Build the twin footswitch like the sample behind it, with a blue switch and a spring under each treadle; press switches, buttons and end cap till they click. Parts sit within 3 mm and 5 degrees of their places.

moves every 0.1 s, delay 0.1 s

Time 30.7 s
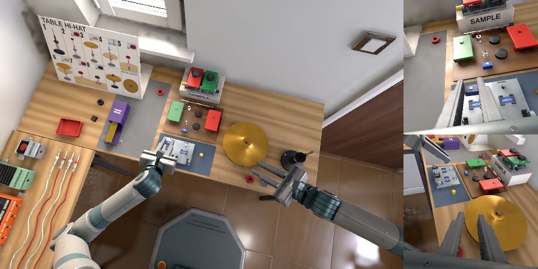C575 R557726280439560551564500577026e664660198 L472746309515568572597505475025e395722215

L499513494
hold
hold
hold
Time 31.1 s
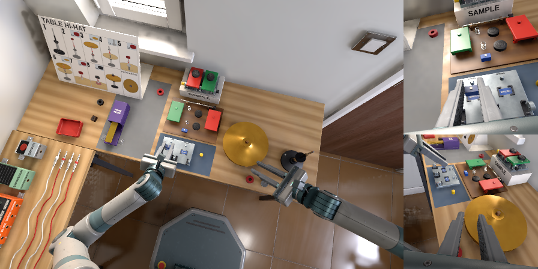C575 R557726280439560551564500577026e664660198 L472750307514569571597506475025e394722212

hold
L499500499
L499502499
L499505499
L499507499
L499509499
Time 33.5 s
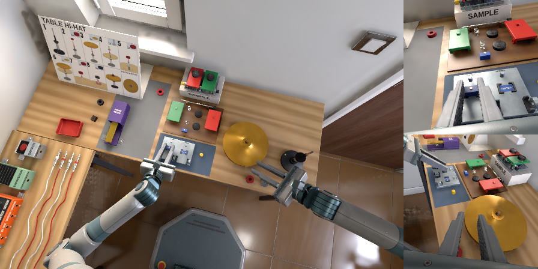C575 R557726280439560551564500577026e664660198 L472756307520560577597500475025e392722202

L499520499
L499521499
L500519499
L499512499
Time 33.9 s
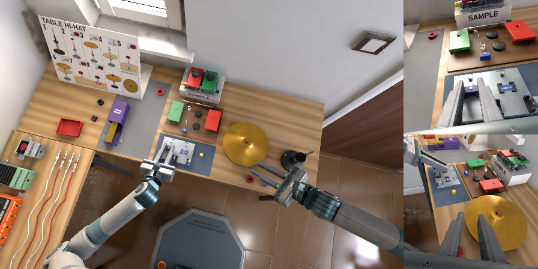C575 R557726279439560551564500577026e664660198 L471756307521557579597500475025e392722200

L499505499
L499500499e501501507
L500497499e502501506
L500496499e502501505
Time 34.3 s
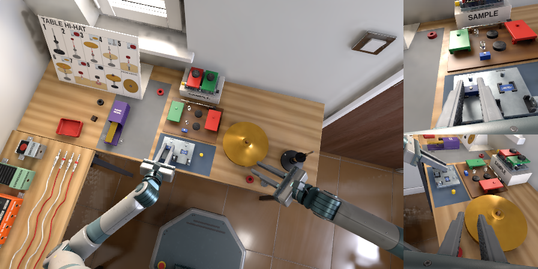C575 R557726280439560551564500577026e664660198 L471756307521558579597500475025e392722201

hold
hold
hold
hold
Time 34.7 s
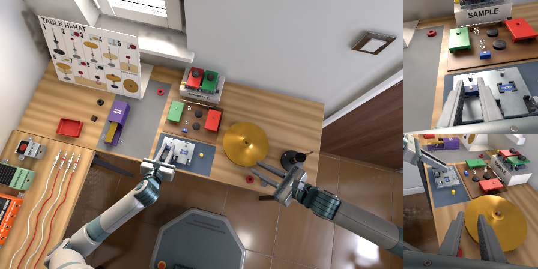C575 R557726280439560551564500577026e664660198 L472756307520561577597500475025e392722202

hold
L499497499500500499510
L499497499500500499506
hold
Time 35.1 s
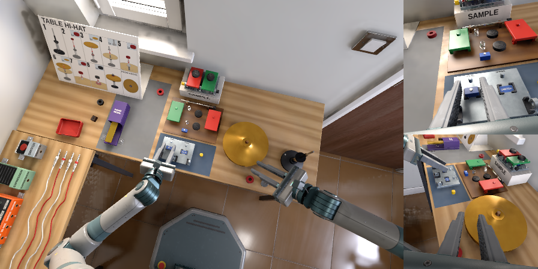C575 R557726280439560551564500577026e664660198 L472755307520560577597500475033e392722202

L499501498500500500500
L500494499
L500483499
L506472507
L515467520
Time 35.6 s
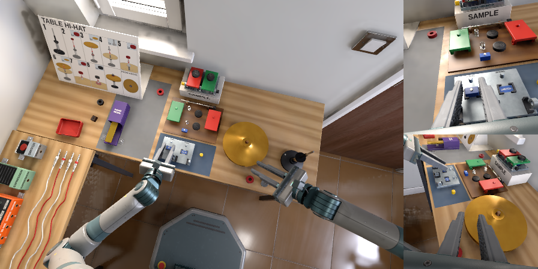C575 R557726280439560551564500577026e664660198 L471754307520560577597500475031e392722202

L527470534500499500506e531512547
L536477546e543515554
L538488549e547515551
L535501545e543511542
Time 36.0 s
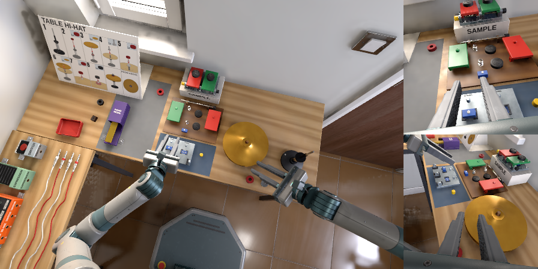C575 R557726280439560551564500577026e664660198 L478745315520560577597500475037e398724214

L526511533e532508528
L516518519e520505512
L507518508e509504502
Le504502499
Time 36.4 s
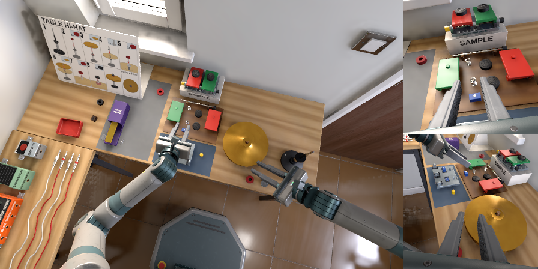C575 R557726280439560551564500577026e664660198 L487747327519561577597500476037e409727224

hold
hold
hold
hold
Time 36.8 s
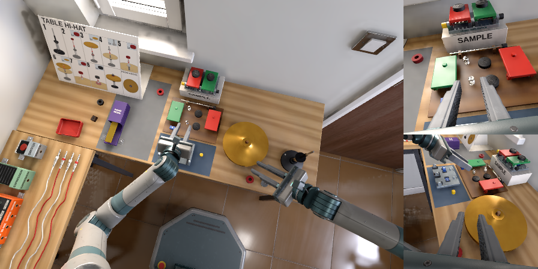C575 R557726280439560551564500577026e664660198 L488750328519561577597500476037e410728224

L487494502
L475488505500499500500
L461486508500497500500e474488502
L457489508500496500500e473487500
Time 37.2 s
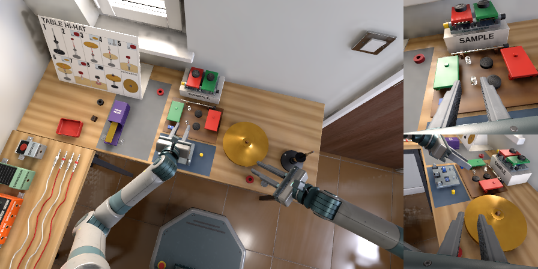C575 R557726280439560551564500577026e664660198 L486749329519561577597500476037e408727224

L465501506e480491495
L478510503e489496494
L490513501
hold
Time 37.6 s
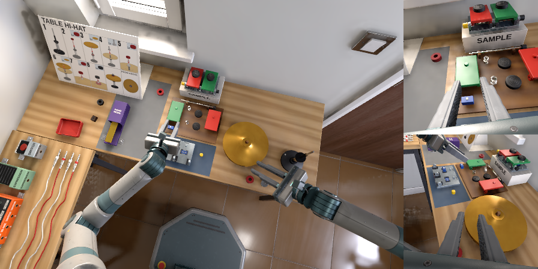C575 R557726280439560551564500577026e664660198 L475747331517561578598500479037e401723223

hold
hold
hold
L498501499500501500500
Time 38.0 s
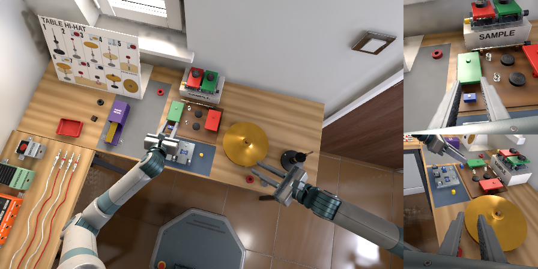C575 R557726280439560551564500577026e664660198 L474750331516561578598500479037e401724222

L497503499
L496507500500502500500
L496510500500503500500
L496514500
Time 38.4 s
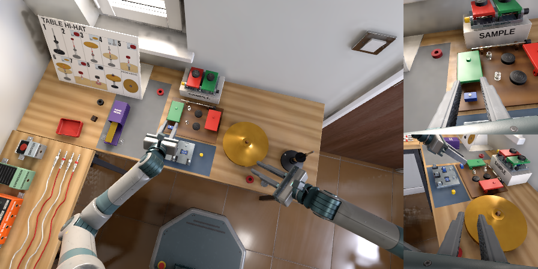C575 R557726280439560551564500577026e664660198 L473751331517561578598500478037e400723222

L496515499500503500500
L498513499
L498510499
L499507500
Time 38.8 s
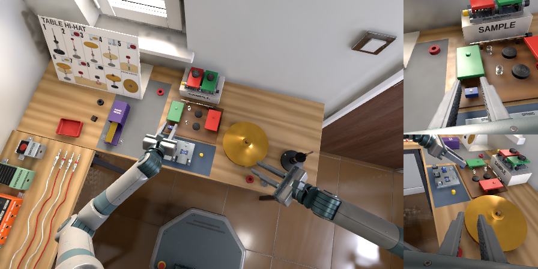C575 R557726280439560551564500577026e664660198 L472756331520561577597500475037e397722221

hold
hold
hold
hold
L500499499500500500463
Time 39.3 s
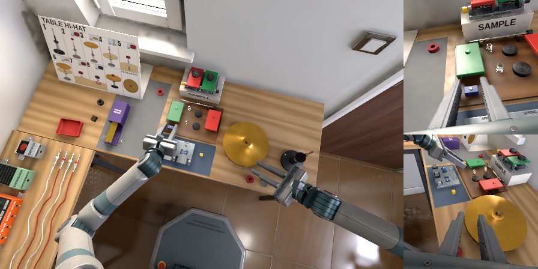C575 R557726280439560551564500577026e664660198 L472757332520561577597500475037e397722221

hold
hold
hold
L499498499
L499489499
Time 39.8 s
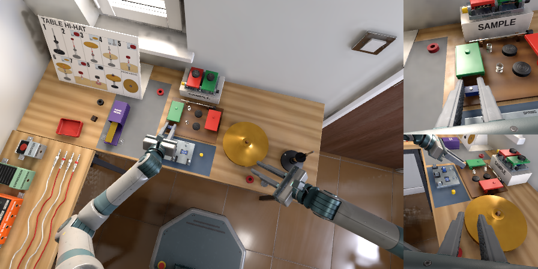C575 R557726280439560551564500577026e664660198 L472757331520561577597500475025e397722221

L500479497e499498505
L506469489499500501500e501499505
L513466477498500502500
L522470462496500503500
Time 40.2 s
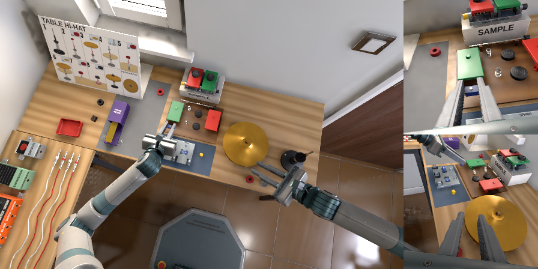C575 R557726280439560551564500577026e664660198 L473752330520561577597500475025e397722222

L528477450495500504500
L531485444494500505500e527516490
L531492444494500505500e531518486
L527500450495500504500e529517484
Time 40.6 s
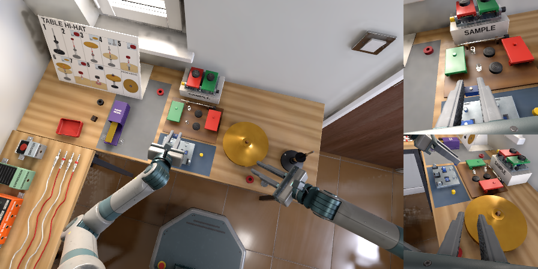C575 R557726280439560551564500577026e664660198 L481745316517566573597503475025e401724221

L522508459496500503500
L515515473
L508518485
L502514494
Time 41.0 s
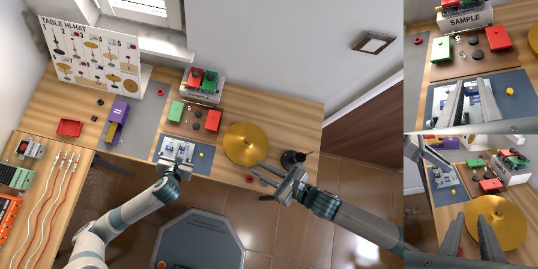C575 R557726280439560551564500577026e664660198 L488747304514569571597506475025e409729216

L500508497
L499503499500500500500
hold
hold
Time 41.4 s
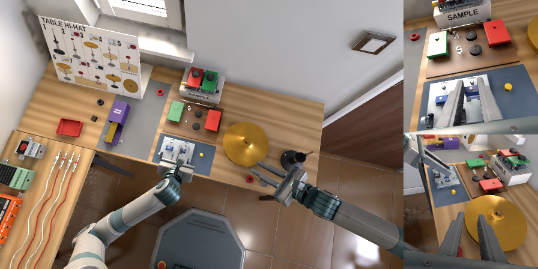C575 R557726280439560551564500577026e664660198 L488750303514569571597506475025e409729214

hold
L500500499
L500501499
L500504499
L499507500
L499509500
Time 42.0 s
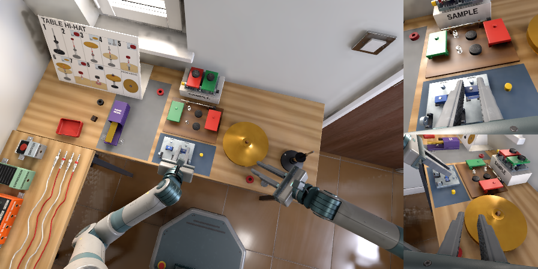C575 R557726280439560551564500577026e664660198 L488751303514569571597506475025e409729213

L499509499
L499509499
L500508499
L500506500
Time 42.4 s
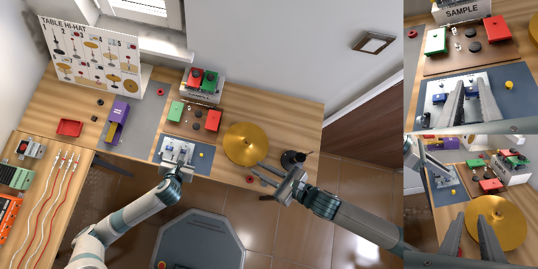C575 R557726280439560551564500577026e664660198 L488754303514569571597506475025e409729212

L501503501
L501501500503500498500
L501501500505500495500
L500501498508500493500
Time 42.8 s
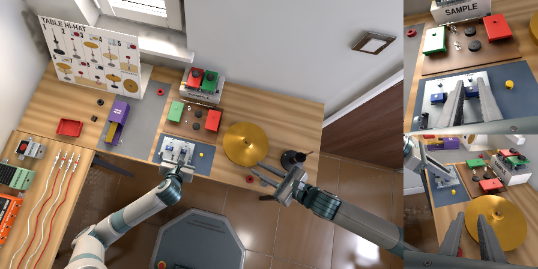C575 R557726280439560551564500577026e664660198 L488755303514569571597506475025e409729212

L499501498508500492500
hold
L499501498504500496500
hold
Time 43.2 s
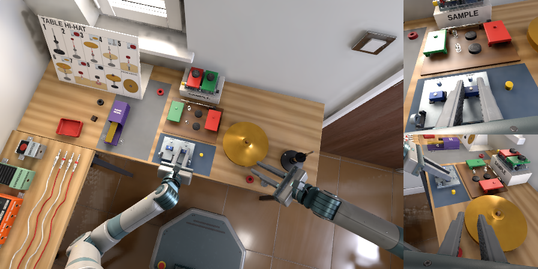C575 R557726280439560551564500577026e664660198 L488756303519562576597501475025e406729206

hold
hold
hold
L499505499
L499510499e502501496
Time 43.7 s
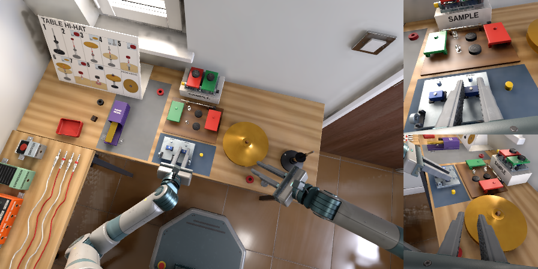C575 R557726280439560551564500577026e664660198 L488756303520560577597500475025e405729205

L499515499e502502495
L499519498e503502495
L499520498e502502497
L499518498e502501500
